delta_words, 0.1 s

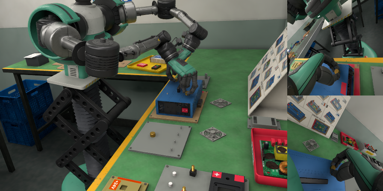R 140 398 908, 1 100 0, 77 -1 -64, 9, tips 16 33 124, 24 56 125, 6 57 125, -10 43 56, -22 42 51. L 112 401 1065, 1 100 0, 96 -1 27, 9, tips 15 -35 124, 24 -58 125, 6 -59 126, -10 -43 56, -22 -42 51. Base. Camera 492, -3 41 91, 100 8 0

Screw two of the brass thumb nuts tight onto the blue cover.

R left 1 near 1 tipaway 0 close 9t500515494i499492497m500494497r500500500l500500500 L up 1 tipaway 0 close 9t502486495i498508498m500508496r500500500l501501501 B500500500
